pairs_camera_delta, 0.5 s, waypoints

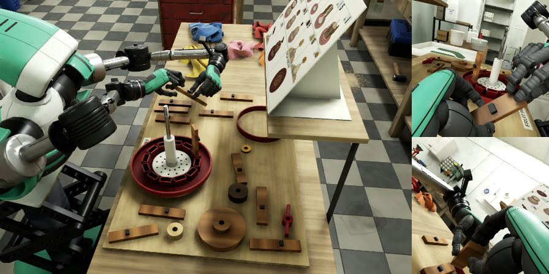R -99 -167 1198, 68 31 66, 51 -85 -13, 23, tips 15 27 124, 24 63 125, 6 66 125, -10 40 66, -22 39 60. L -44 -149 1229, -68 73 0, -36 -33 87, 16, tips 16 -23 125, 15 -63 125, 7 -45 63, -10 -43 56, -22 -42 51. Base. Camera 826, -1 -75 -66

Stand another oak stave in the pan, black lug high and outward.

R: position x=+7 y=+4 z=+6 rotation rx=+0.0 ry=+0.1 rz=+0.0 grip=-16 thumb thumb_x=+0 thumb_y=+7 thumb_z=+0 index index_x=+0 index_y=-10 index_z=+1 middle middle_x=+0 middle_y=-10 middle_z=+0 ring ring_x=+0 ring_y=+0 ring_z=+0 little little_x=+0 little_y=+0 little_z=-1 | L: position x=+0 y=+0 z=+1 grip=-15 thumb thumb_x=+1 thumb_y=-13 thumb_z=-3 index index_x=+2 index_y=+12 index_z=-4 middle middle_x=+0 middle_y=+0 middle_z=+0 ring ring_x=+0 ring_y=+0 ring_z=+0 little little_x=+1 little_y=+1 little_z=+1 | base forward=+0 left=+0 turn_left=+0.0
